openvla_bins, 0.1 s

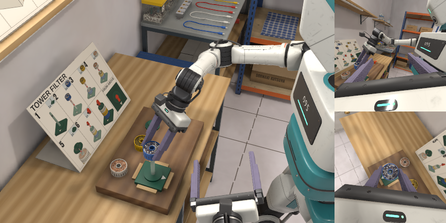R -50 121 1149, -43 81 40, -54 -59 60, 57. L 142 127 912, 8 -63 77, 95 -19 -25, 128. Camera 1862, 1 -73 -69

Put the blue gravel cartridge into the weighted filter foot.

129 136 136 128 128 128 94 128 128 128 128 128 128 255
